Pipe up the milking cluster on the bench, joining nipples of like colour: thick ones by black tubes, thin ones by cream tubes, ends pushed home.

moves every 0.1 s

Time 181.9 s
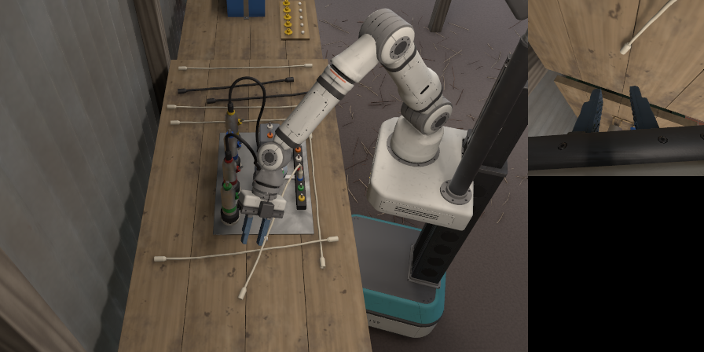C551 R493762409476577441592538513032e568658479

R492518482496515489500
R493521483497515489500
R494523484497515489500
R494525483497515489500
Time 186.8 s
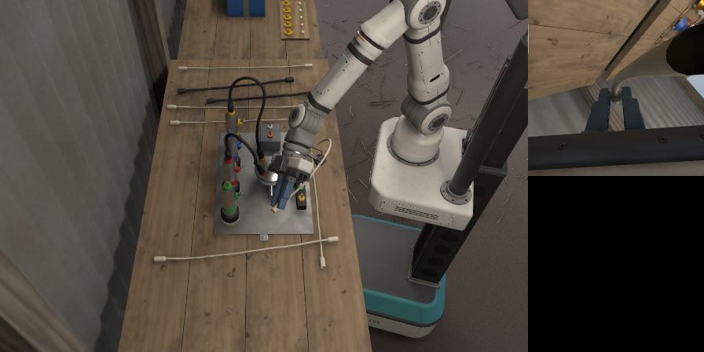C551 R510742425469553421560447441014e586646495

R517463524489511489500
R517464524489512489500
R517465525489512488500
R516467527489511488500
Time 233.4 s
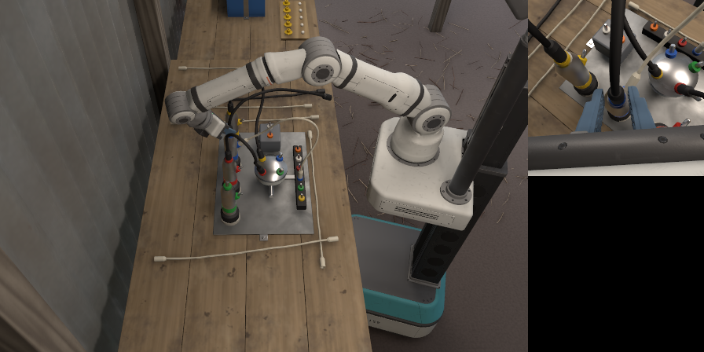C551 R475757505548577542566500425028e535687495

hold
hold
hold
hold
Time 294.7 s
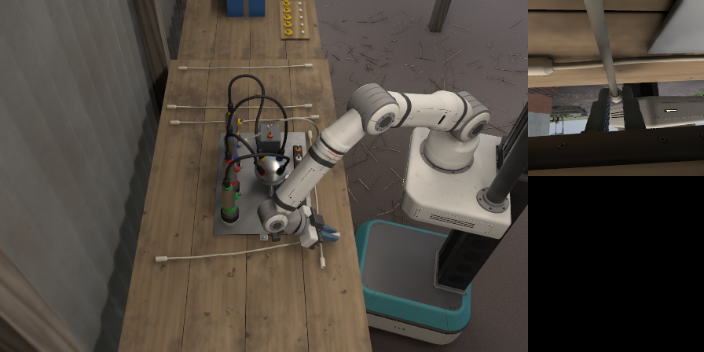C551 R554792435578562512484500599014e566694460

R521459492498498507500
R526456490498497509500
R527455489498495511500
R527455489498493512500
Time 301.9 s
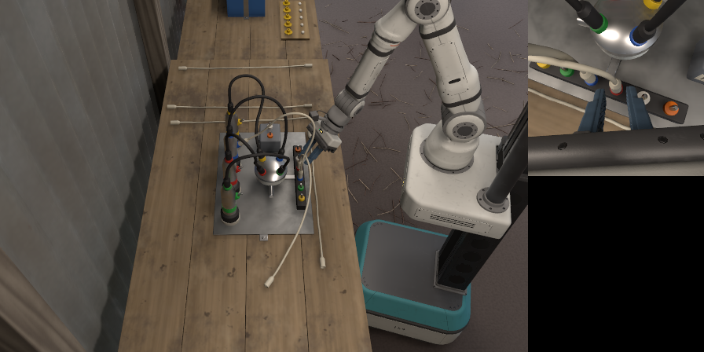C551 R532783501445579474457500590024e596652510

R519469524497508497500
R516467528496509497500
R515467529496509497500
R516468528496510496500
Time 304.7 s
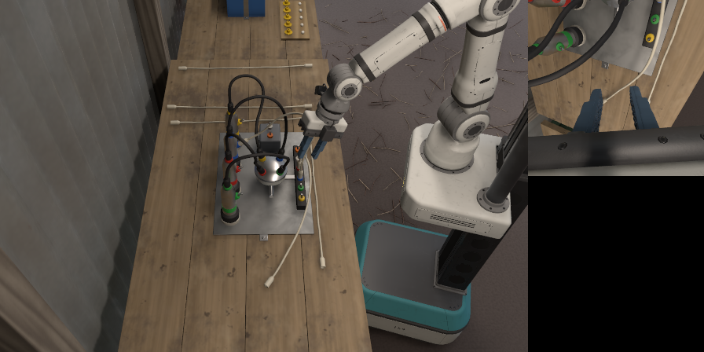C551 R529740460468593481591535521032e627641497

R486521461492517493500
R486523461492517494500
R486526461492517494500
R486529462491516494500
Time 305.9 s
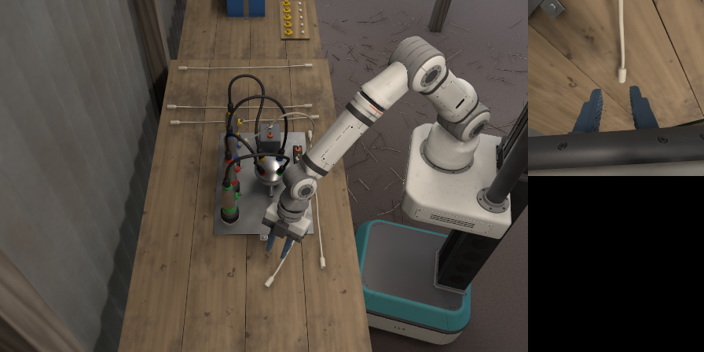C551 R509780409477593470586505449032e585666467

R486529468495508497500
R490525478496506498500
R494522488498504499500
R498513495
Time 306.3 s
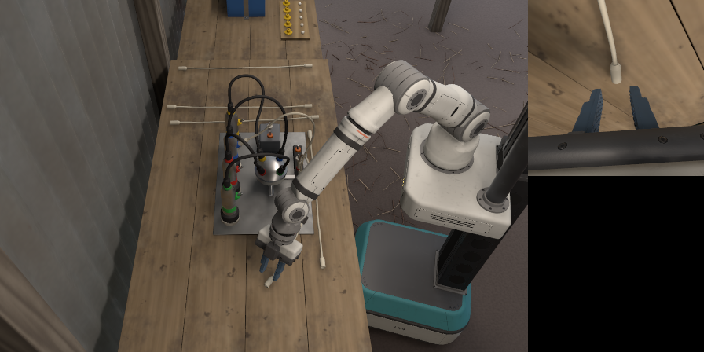C551 R505790401478592468582500442032e579677459

hold
hold
R500499501
hold
hold
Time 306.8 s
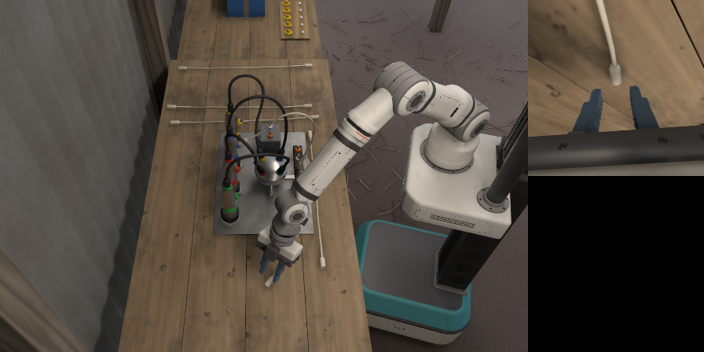C551 R505790401478592468582500442032e578678459

R501508500497500502500
R501515501495499504500
R501517502496500503500
R500514501
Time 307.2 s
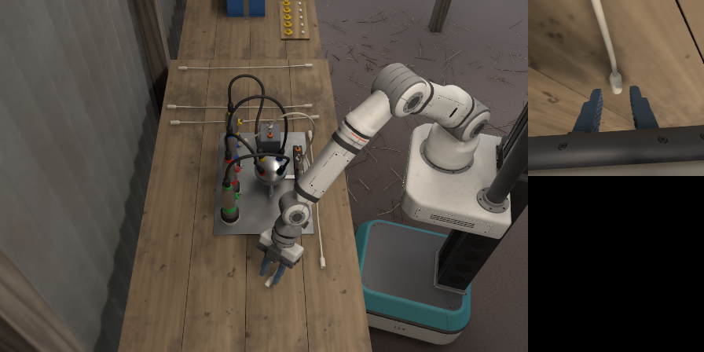C551 R505794401475590464582500443032e577679459

R501514500
R500512500
R500507500
hold
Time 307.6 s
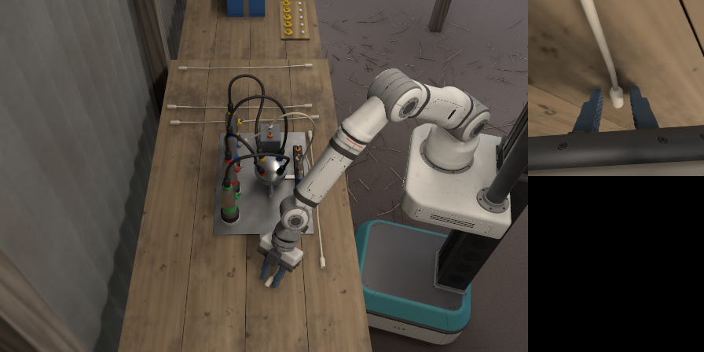C551 R505800401474589463582500442032e575682458

hold
R501500500500499500468
hold
R500500500500500500500
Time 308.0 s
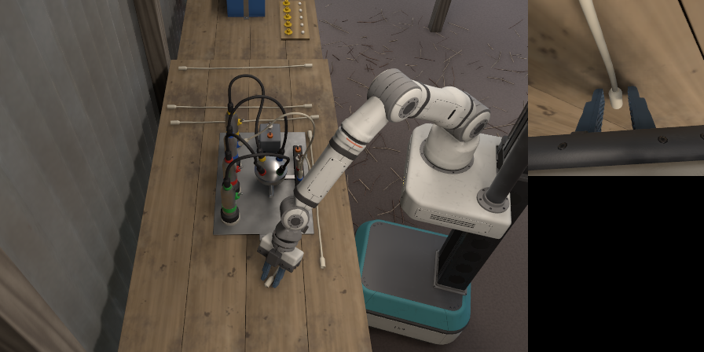C551 R505800401474589463582500443028e575682458

hold
hold
hold
hold
hold
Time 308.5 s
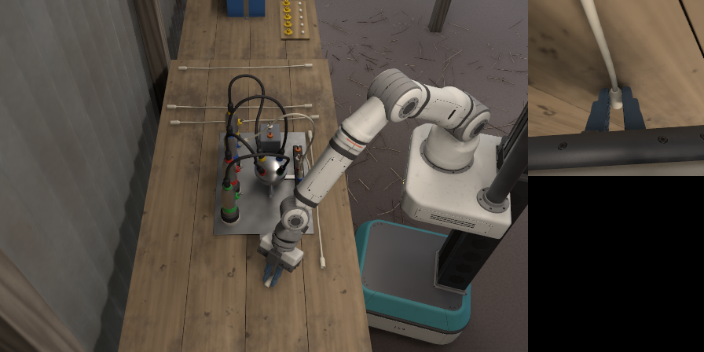C551 R505800401474589463582500443014e575682458

R500488501500500501500
R499477503500500504500
R496471512501500509500
R494473523502499514500
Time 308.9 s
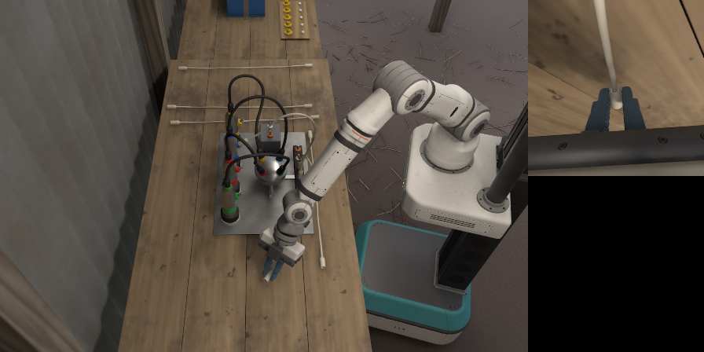C551 R504793403468588463582506443014e579676460

R491477529504499517500
R491482530507500518500
R492486528508500518500
R493488527509500517500
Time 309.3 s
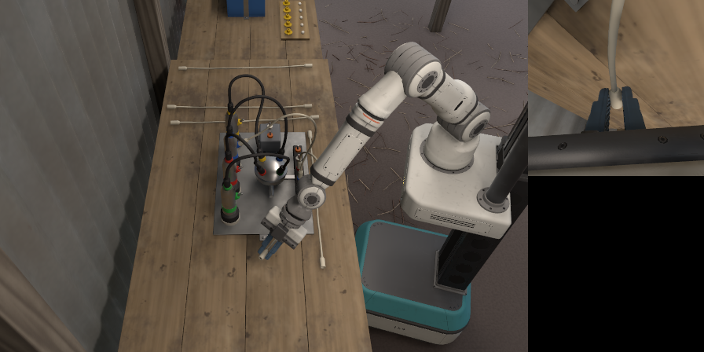C551 R501784415447579470578531445014e584668465

R493489526510500516500
R493490525511500516500
R493490523512500515500
R494490521514500514500
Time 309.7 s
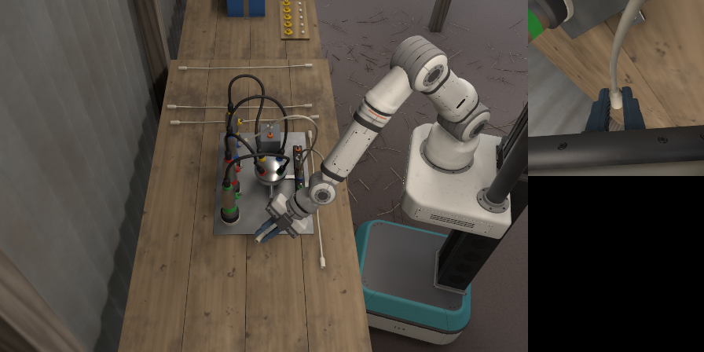C551 R498780426430569481568556452014e587666466

R495491519515501512500
R495492518515501511500
R495492518516502510500
R495492518517503510500
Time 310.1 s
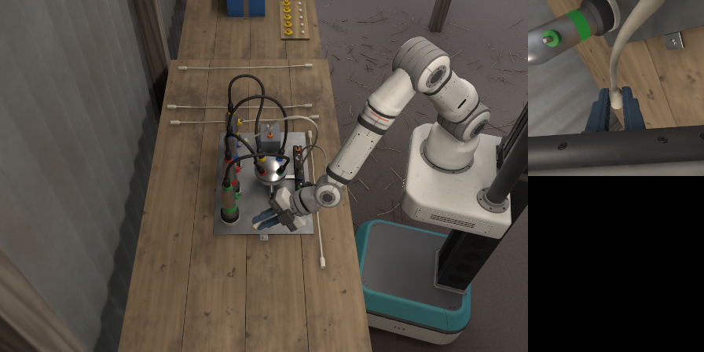C551 R495776434419559497556576466014e587666465

R496492517517503509500
R496492517517504507500
R495492517517505506500
R495492517518505506500
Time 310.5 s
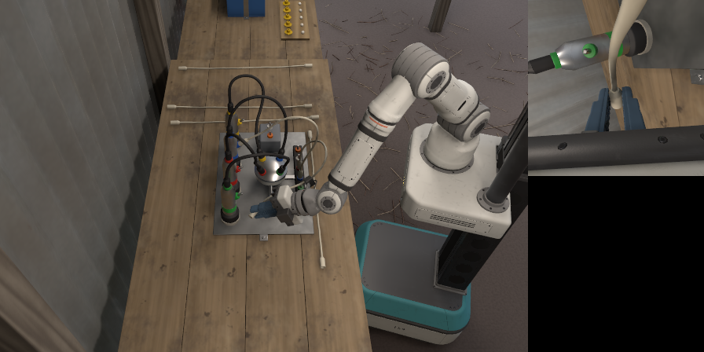C551 R493773441413548515546588484014e587668462

R496492517518506505500
R496491517517507504500
R496492517517508504500
R495492517517509503500
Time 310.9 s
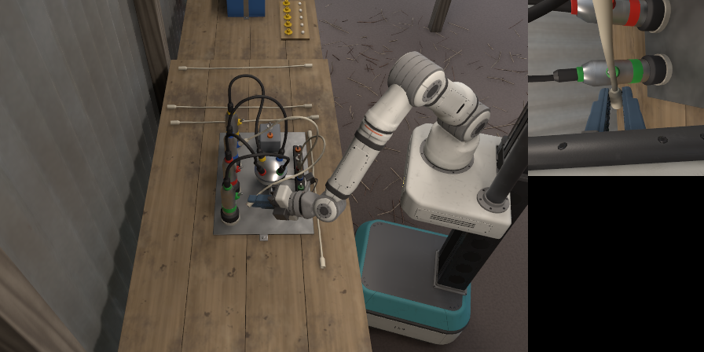C551 R492770448413538532540592501014e584672459

R495492517517510502500
R496492518516511501500
R497492520515512500500
R497492521514512500500
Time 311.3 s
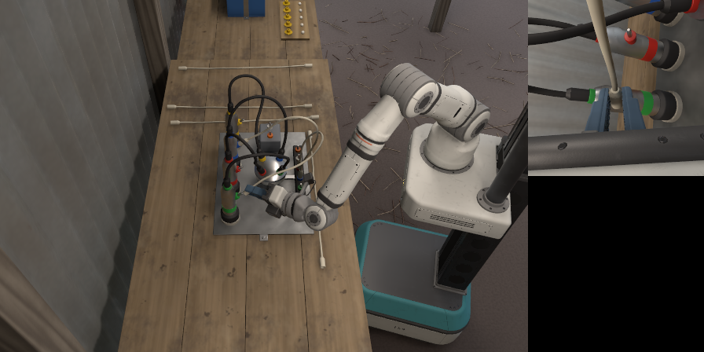C551 R490766456420524555540590519014e581677456

R497493521514513499500
R498494522513514498500
R499496524512515497500
R500498526510515497500
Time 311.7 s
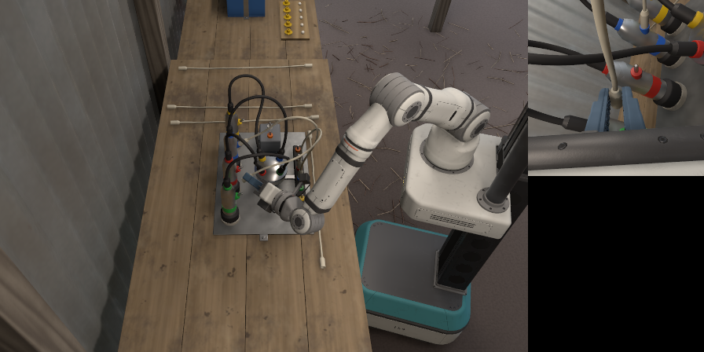C551 R489764466434514573548584527014e576683456

R502501525508513497500
R503503525506510497500
R504504524504505498500
R504506523
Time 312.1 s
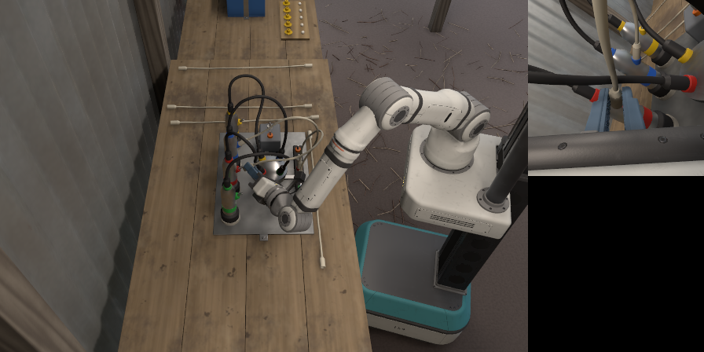C551 R490765477446509583555579527014e571687458

R503504515
hold
hold
hold
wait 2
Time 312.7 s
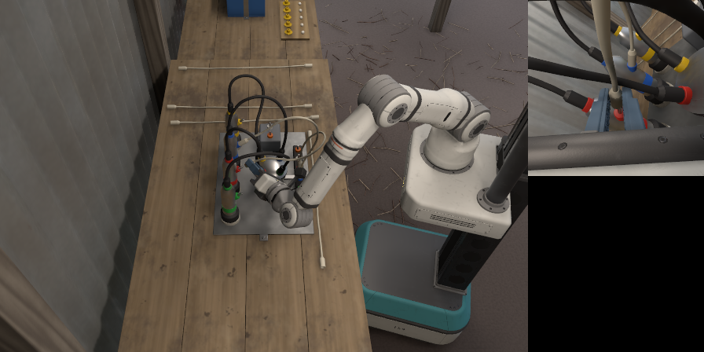C551 R490766480445509583555579528014e571687459

R499503504
R498504506
R497505506
R496505504
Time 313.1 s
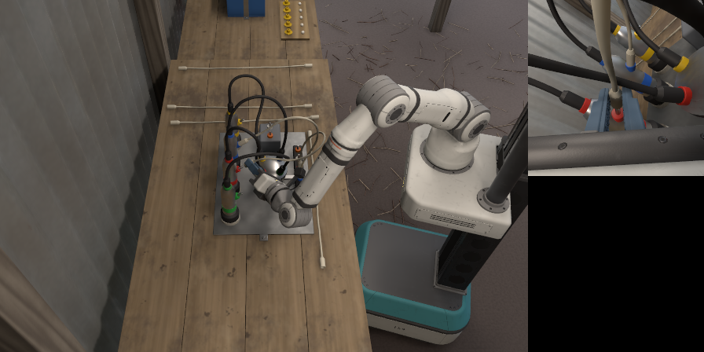C551 R490767481446509583555579528014e570687460

R494505503
R492506502
R490507501
R488508501
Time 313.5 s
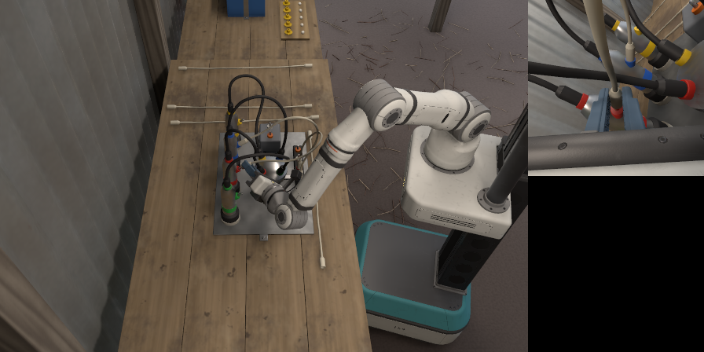C551 R487769481446508584555579527014e568690459

R486510503499500499500
R484512503
R482513503
R480515503
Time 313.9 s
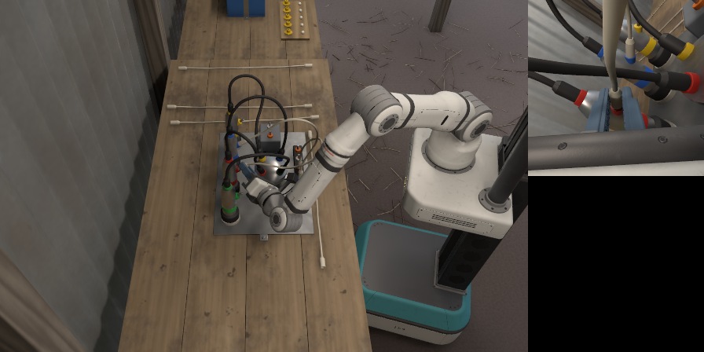C551 R485770481448507585555579527014e566695459

R481514503
R496503500500500499500
hold
hold
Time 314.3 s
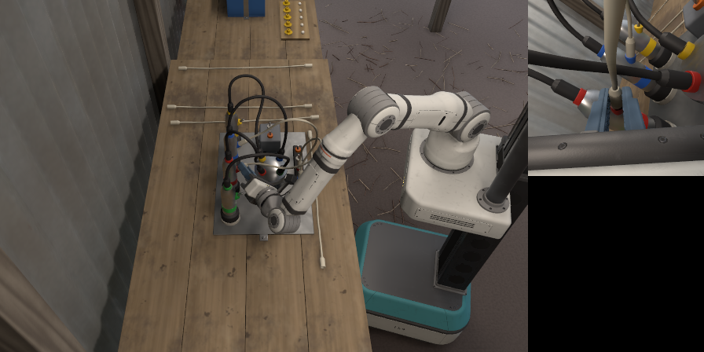C551 R485770481449506586555579527014e566695459

hold
hold
hold
R497502500
R498502500
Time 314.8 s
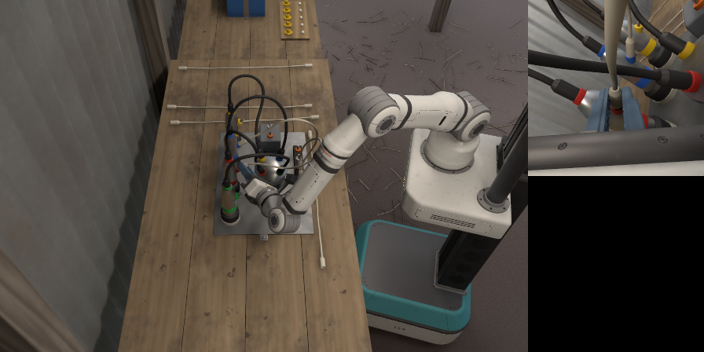C551 R485770481449506586555579527014e565695459

R499501500499499500510
R499501500499499500508
hold
hold
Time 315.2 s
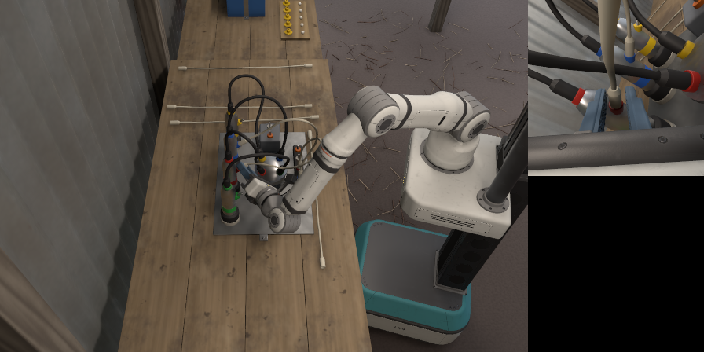C551 R484771481448507585555579527022e566695459

hold
hold
R505500489
R510500478500500500510
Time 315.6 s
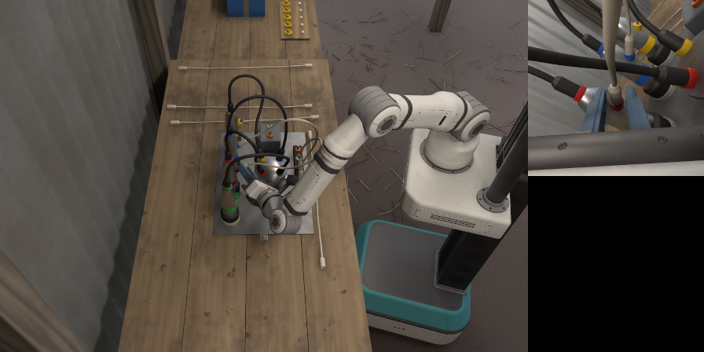C551 R486771478448507585555579527022e566695458

R514500472
R514499473
R515498475500499499500
R516498475499498499500
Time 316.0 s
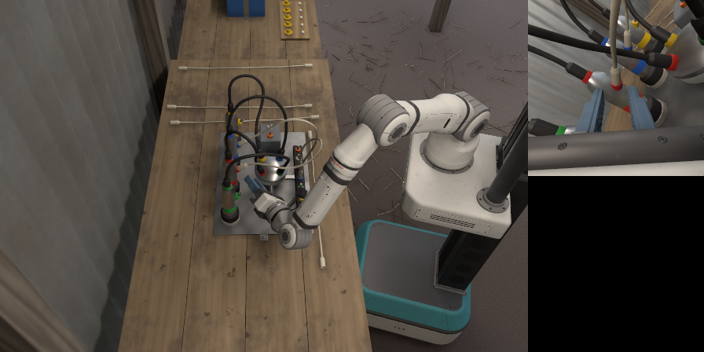C551 R492770466447508585555579527031e570695451

R518499476496493497500
R518500479493488494500
R519500482491485493500
R518500483489485493500
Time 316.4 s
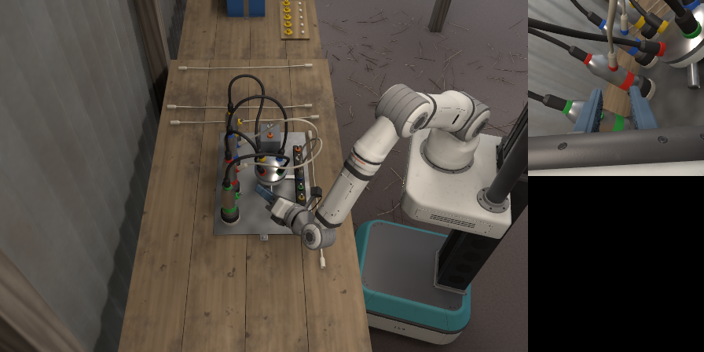C551 R500770457434520572556577529032e579685449

R516501483488486493500
R515501484487487492500
R515501485486488492500
R515501486486489493500
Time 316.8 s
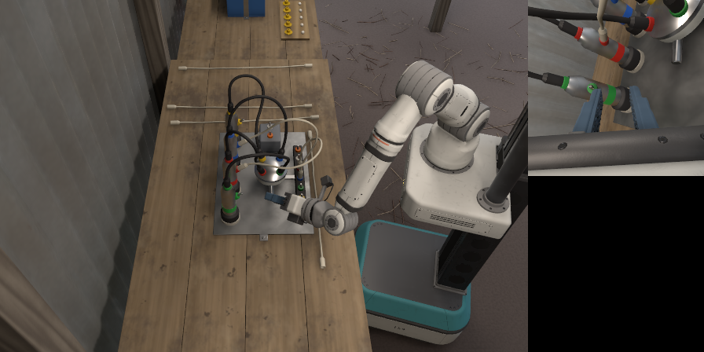C551 R506771450425540553559576525032e588672453

R514501486485490493500
R514501486484491493500
R514501487484491493500
R514501487484491492500
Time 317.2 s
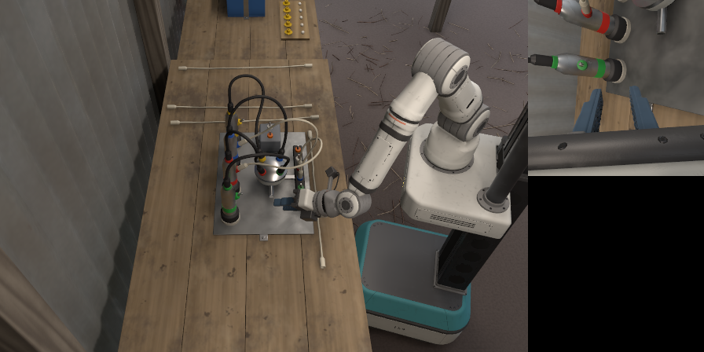C551 R512771445424555534563576518032e596662460

R513501486484492491500
R514501486484493491500
R514501486484493491500
R514501486484494491500
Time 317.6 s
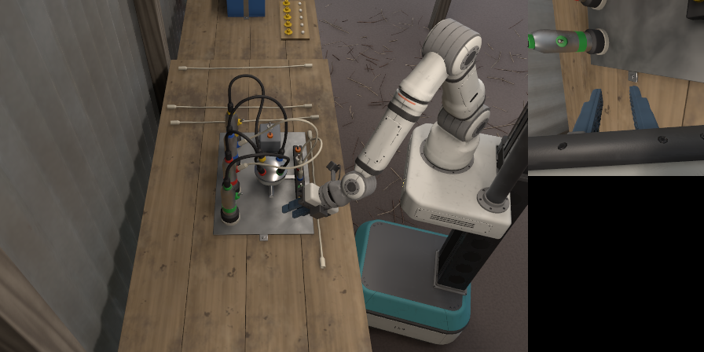C551 R518771438430571508572569507032e602656467

R514501486484494491500
R515502486484494490500
R515502486484494489500
R515502486485495488500
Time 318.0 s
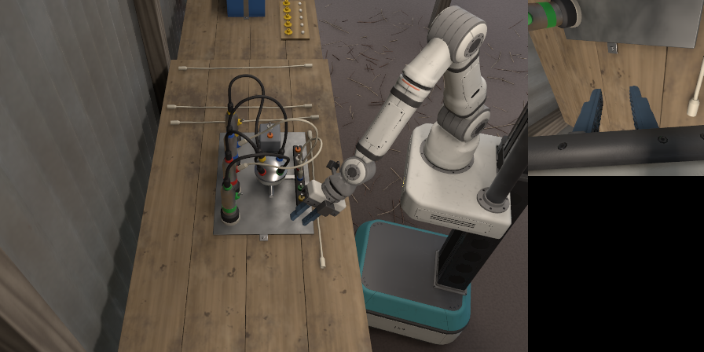C551 R524772433440579487580560499032e605652474

R513502487488495489500
R510502488490496492500
R507501492493497494500
R504501496
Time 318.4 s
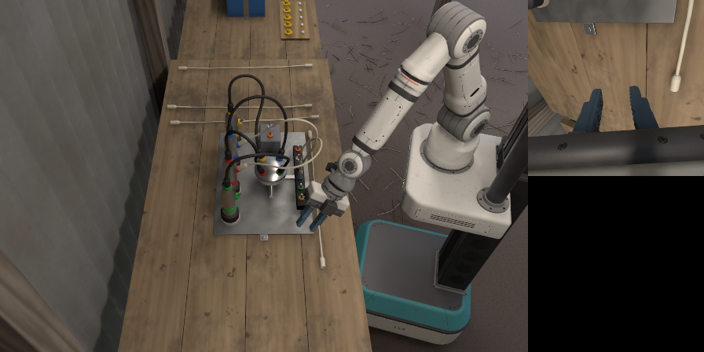C551 R529773428452583472587549496032e605651476

hold
R500500500499500500500
hold
hold
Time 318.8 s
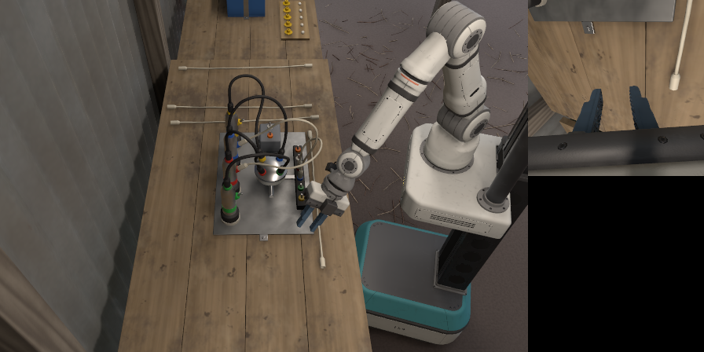C551 R529773428453584471588548496032e605651476

hold
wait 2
R501501500
hold
hold
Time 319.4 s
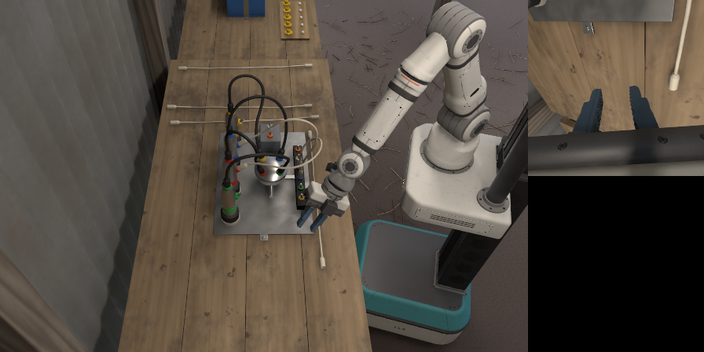C551 R529773428453584472588548496032e605651476

R500500501
hold
R500500500
R501500499499499500500
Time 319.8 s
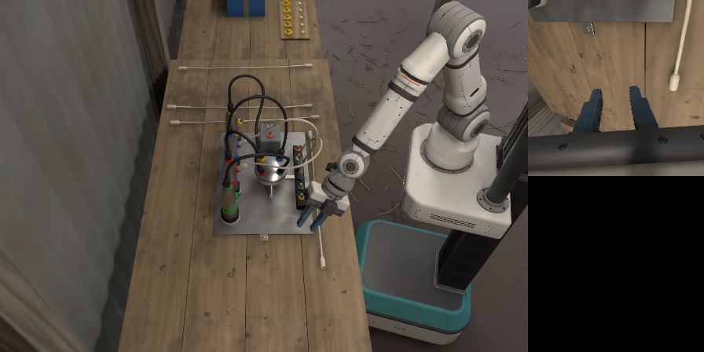C551 R529773428453584472588548496032e605651476

hold
R500500500499500500500
hold
R500500500
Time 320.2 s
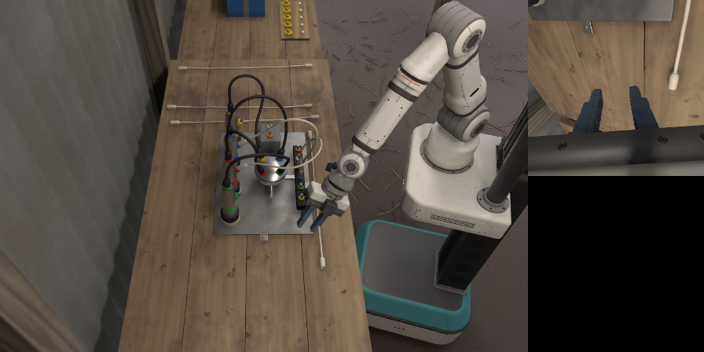C551 R529773428454584471588547496032e605651476

hold
R502500499499500498500
R506502495497499495500
R509502492494498493500
R510503491493497493500
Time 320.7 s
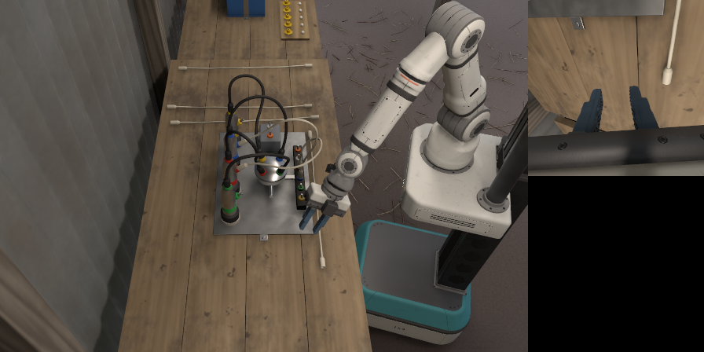C551 R531773426460585467591541496032e604651477

R511504490491496492500
R514507488490496489500
R515511486489496486500
R515517487489495484500
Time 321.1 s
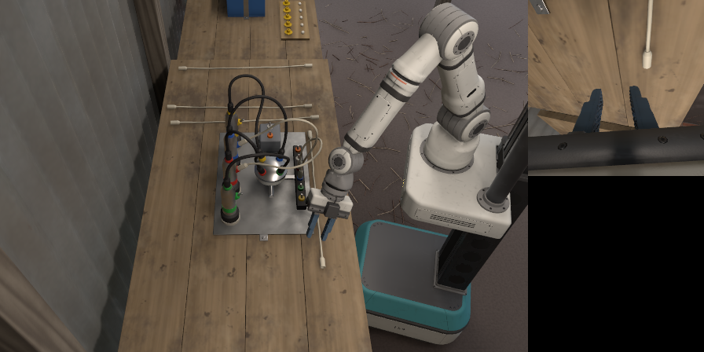C551 R537776421475585453596526496032e600653477

R513520489490495484500
R511521490492496485500
R510521492494497487500
R507521494496498491500
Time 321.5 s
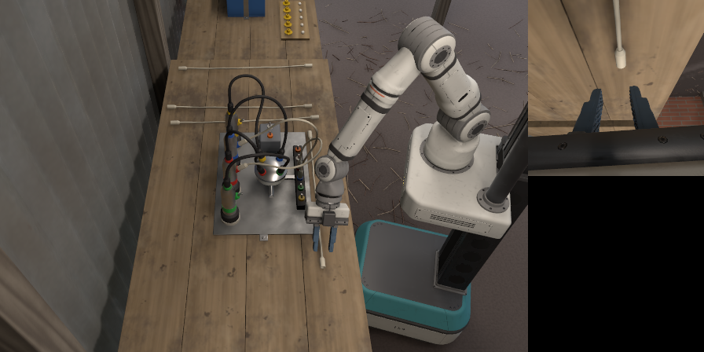C551 R542785416496581442600505500032e590660474

R504518497498499494500
hold
R501502500
hold
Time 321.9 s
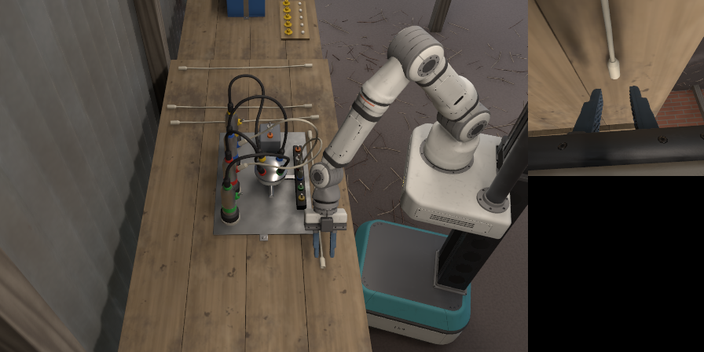C551 R543790416501580440600500501032e585664473

R500500500
hold
hold
R500499500
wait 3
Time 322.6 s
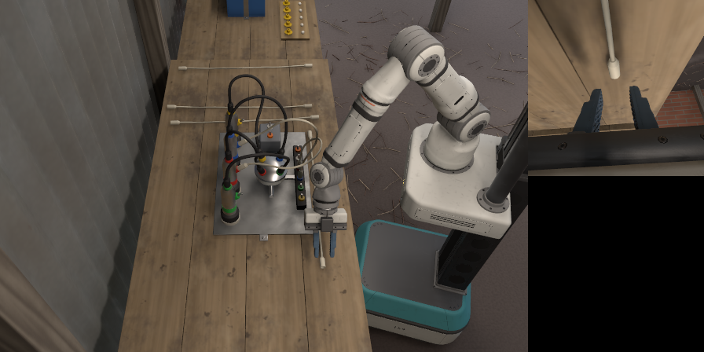C551 R543790416501580440600500501032e585664473

R499509499
R499518498501500500500
R499519498
R500514499
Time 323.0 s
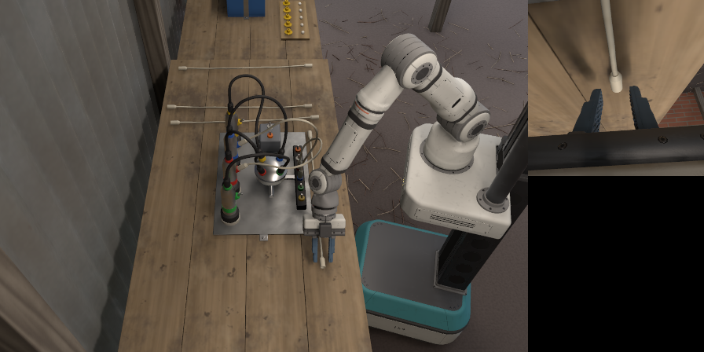C551 R542796415501581441600500501032e582667470

R501511500
R500510500
R500507500
hold
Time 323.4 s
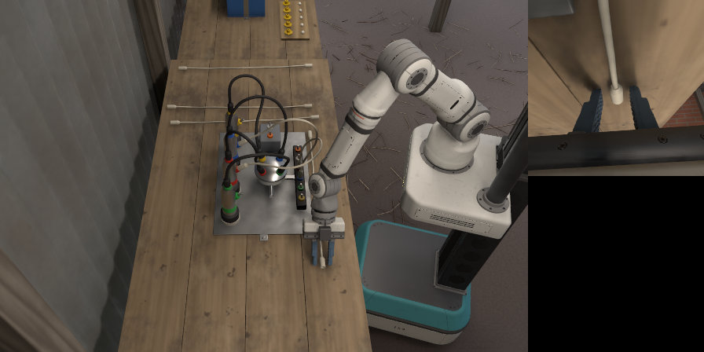C551 R542800415501581441600500501032e580670469

hold
R500499500501499500468
hold
R500500500500500500500
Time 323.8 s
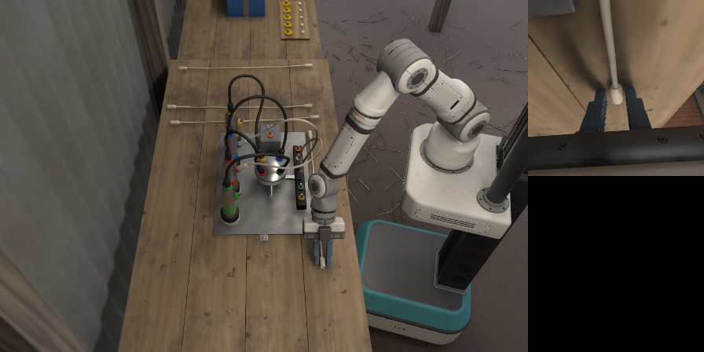C551 R542799415501581442600500502017e580670469

hold
hold
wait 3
R500500500500500500518
hold
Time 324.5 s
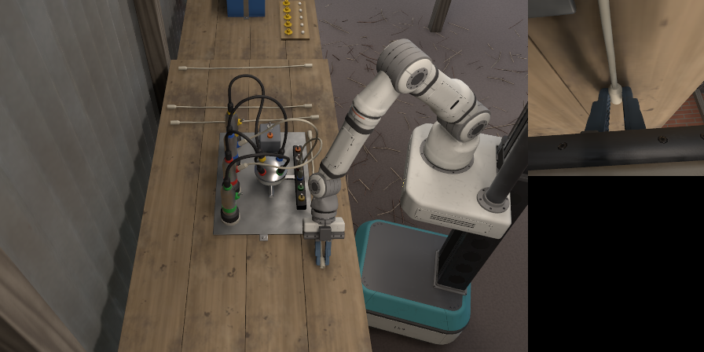C551 R542799415501581441600500502014e580670469

hold
hold
hold
hold
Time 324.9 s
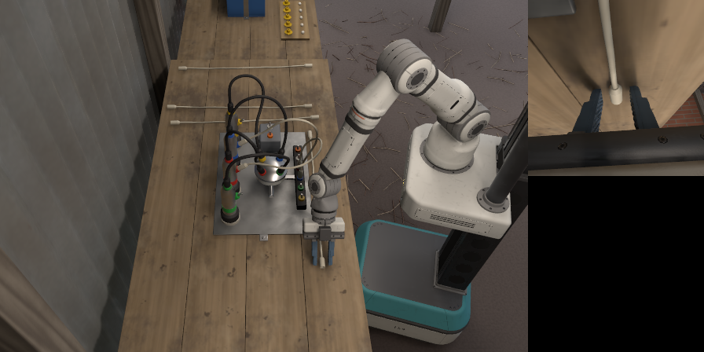C551 R542800415501581441600500502032e580670469

R500495500
R500485500
R500478500
R500476500
